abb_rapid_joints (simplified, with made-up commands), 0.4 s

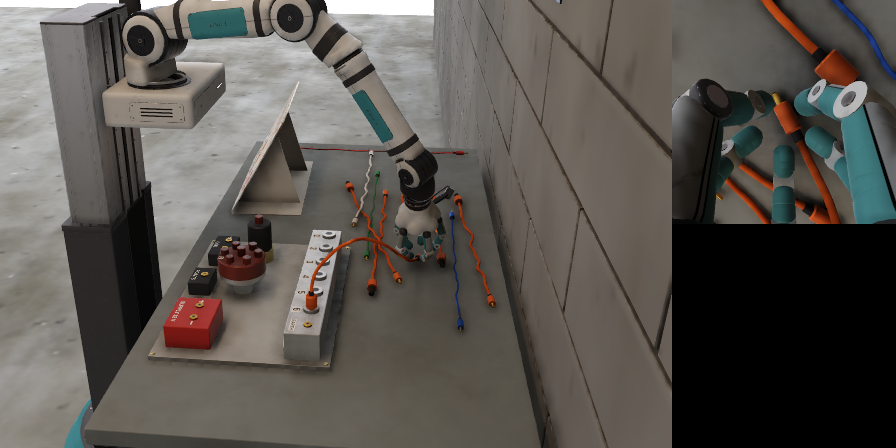R joints 13 73 72 32 41 63, 678 -57 28, 7 34 -94, -18 -92 -34, 35, tips 0 -26 147, 25 -8 147, 15 21 146, -15 21 146, -24 -8 146. Torso joints 867. Base. Camera 629 -1648 832, -8 90 -42, 100 10 0
MoveAbsJ [13.3,72.8,71.6,31.8,40.9,62.6], v10, fine, tool0;
g_MoveTo 35.5;
Set_thumb [0.0,-25.7,146.7];
Set_index [25.0,-7.8,146.9];
Set_middle [14.8,20.9,146.3];
Set_ring [-15.4,20.9,146.2];
Set_little [-24.1,-8.2,146.2];
Set_torso [866.8];
Set_base [0.0,0.0,0.0];

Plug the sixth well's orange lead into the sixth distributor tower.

MoveAbsJ [12.9,74.7,70.3,32.3,40.1,62.4], v40, fine, tool0;
g_MoveTo 35.7;
Set_thumb [0.0,-25.5,146.4];
Set_index [24.9,-7.7,146.9];
Set_middle [14.9,20.4,146.1];
Set_ring [-15.2,20.3,146.0];
Set_little [-24.1,-7.7,146.0];
Set_base [0.0,0.1,0.0];
